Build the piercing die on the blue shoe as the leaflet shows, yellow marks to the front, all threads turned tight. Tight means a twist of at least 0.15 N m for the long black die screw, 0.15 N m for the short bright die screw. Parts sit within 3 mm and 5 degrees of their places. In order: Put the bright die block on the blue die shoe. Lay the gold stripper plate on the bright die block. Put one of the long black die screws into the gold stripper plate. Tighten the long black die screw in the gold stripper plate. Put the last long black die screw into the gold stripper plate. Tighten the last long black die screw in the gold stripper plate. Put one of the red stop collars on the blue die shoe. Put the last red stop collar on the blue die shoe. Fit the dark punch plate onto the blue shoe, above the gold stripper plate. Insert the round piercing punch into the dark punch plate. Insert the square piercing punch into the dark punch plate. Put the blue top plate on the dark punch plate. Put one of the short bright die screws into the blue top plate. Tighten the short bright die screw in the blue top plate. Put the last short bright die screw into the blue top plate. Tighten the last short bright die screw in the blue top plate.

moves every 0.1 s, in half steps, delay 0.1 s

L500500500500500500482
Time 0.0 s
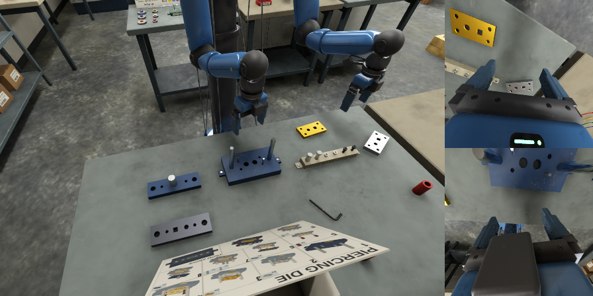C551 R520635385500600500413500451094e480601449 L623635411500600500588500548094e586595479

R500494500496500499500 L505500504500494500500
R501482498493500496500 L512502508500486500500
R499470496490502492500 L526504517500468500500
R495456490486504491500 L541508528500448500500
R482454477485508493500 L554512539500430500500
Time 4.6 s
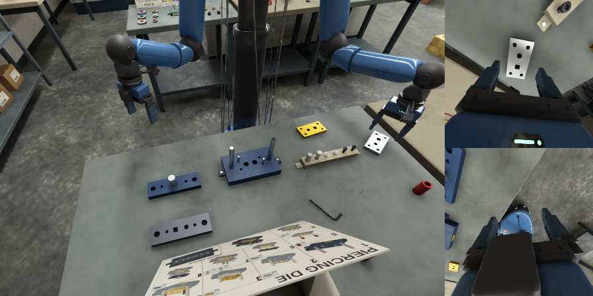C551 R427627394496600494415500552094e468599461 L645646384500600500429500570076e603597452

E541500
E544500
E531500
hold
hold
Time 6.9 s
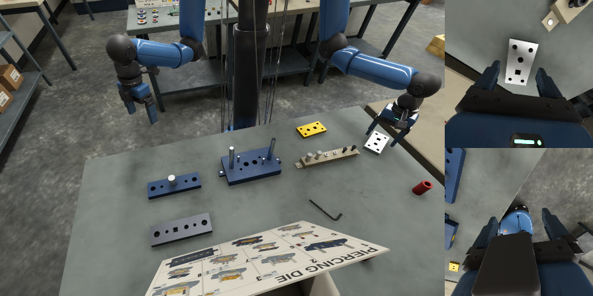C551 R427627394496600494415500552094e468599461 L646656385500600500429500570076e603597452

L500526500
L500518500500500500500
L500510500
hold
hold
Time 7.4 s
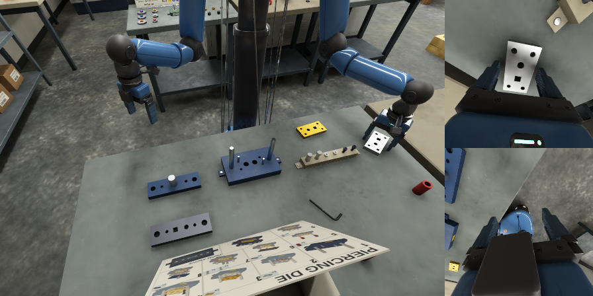C551 R427627394496600494415500552094e468599461 L646661384500600500428500570076e603597452

hold
L500500500500500500460
L500500500500500500460
L500500500500500500460
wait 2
L500498500500500500460
L500498500500500500490
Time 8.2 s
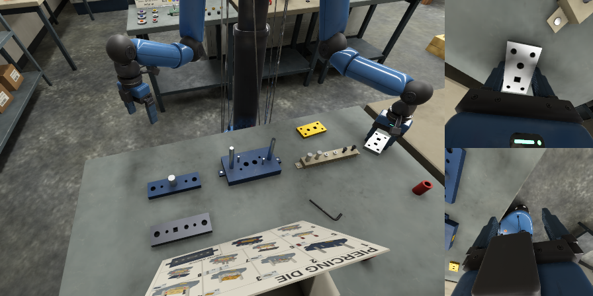C551 R427627394496600494415500552094e468599461 L646661384500600500428500570056e603597452

L500498500500500500490
L500498500500500500490
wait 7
L500496502
hold
L500496500
hold
hold
L500492500
L498484500
L496468498500504500500
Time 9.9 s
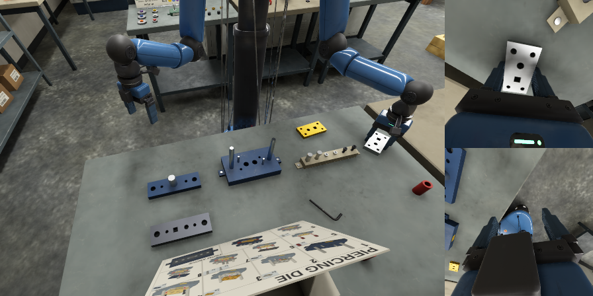C551 R427627394496600494415500552094e468599460 L646661385500600500428500570056e603597452

L492456494500508500500
L482440486500520500500
L469434477500534500500
L455438465500548498500
L447444457500558500500
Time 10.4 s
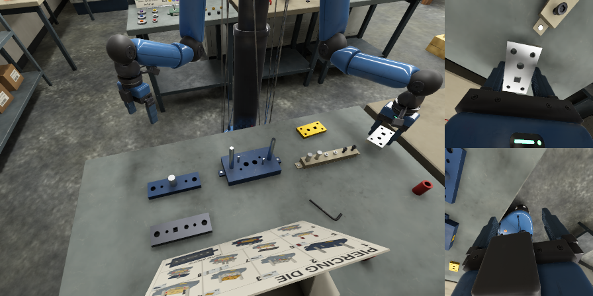C551 R427627394496600494415500552094e468599460 L642649381500600500440500580056e602597451

L441452453500564500500
L439460454500566500500
L435470460500564500500
L433474462498564500500
L431476466500564500500
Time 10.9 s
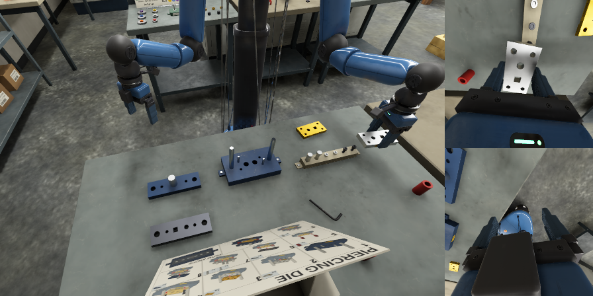C551 R427627394496600494415500552094e468599460 L625638369500600500496500600056e599595444

L431476466500564500500
L427476468500566500500
L425476472500566500500
L425476474500564500500
L423478478500564500500
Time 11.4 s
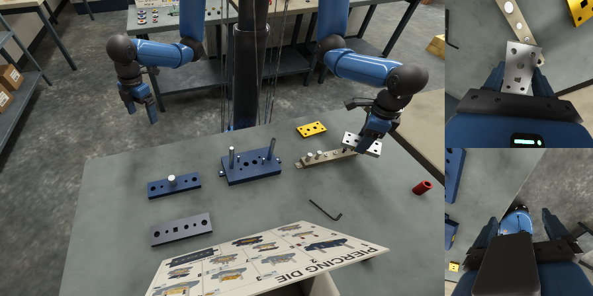C551 R427627394496600494415500552094e468599461 L603632359500600500562500579056e592592436

L421476480500564500500
L420476484500564500500
L420476486500564500500
L418476488500566500500
L418476492500566500500
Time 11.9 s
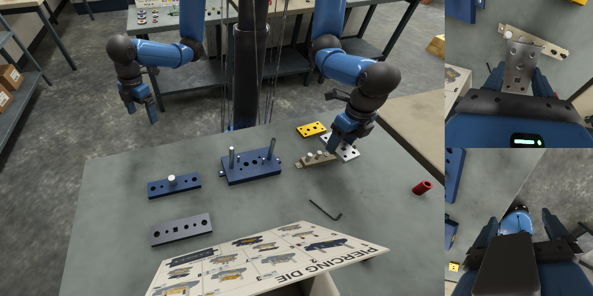C551 R427627394496600494415500552094e468599461 L583628354500600500594500533056e586590432

L418476496500564500500
L416478500500564500500
L414480502500564500500
L414482504500564500500
L414486508500564500500
